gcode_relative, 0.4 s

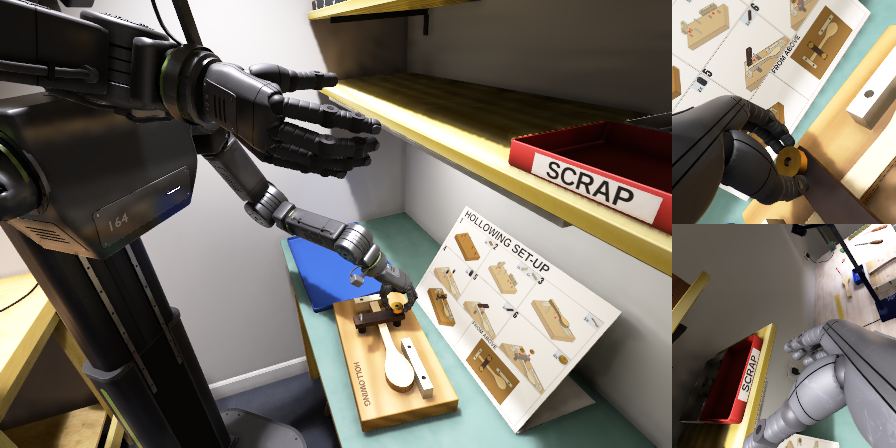R 515 -80 646, 74 65 -16, 59 -75 -30, 81, tips 13 -10 103, 18 89 104, 3 90 105, -11 90 102, -24 88 86. L 493 251 104, 0 -1 -100, -97 -26 1, 30, tips 13 -18 105, 19 -59 105, 5 -62 105, -8 -34 49, -18 -34 44. Base. Camera 619 -371 703, -34 80 -49, 93 35 -8

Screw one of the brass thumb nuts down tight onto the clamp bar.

T1 G91 G1 X0.4 Y-1.4 Z-0.2
T2 G91 G1 X-0.5 Y-1.3 Z0.0 A0.0 B-0.3 C7.6 S30.9
T2 M100 (ring) 0.2 -0.5 2.7
T2 M100 (little) 0.9 1.5 2.5
